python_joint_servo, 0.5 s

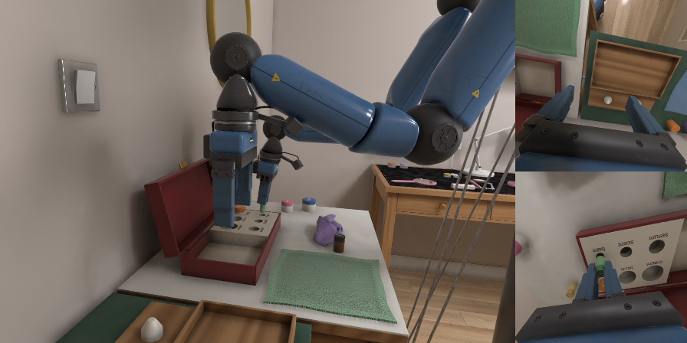R joints -9 20 71 -1 -83 9, 581 -140 97, 14 0 -99, 0 100 0, 16. L joints 17 22 94 0 -115 -17, 531 353 233, 0 0 -100, 0 100 0, 94. Torso joints 794. Base. Camera 388 845 404, 21 -96 -21, -98 -22 3
right.servo_j([-0.160, 0.348, 1.242, -0.024, -1.454, 0.159])
right.gripper.move(0.016)
left.servo_j([0.295, 0.377, 1.634, 0.000, -2.010, -0.295])
left.gripper.move(0.094)
torso.move(0.794)
base.move(0.000, 0.000, 0.000)

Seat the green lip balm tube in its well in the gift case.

right.servo_j([-0.158, 0.356, 1.179, -0.024, -1.400, 0.158])
right.gripper.move(0.012)
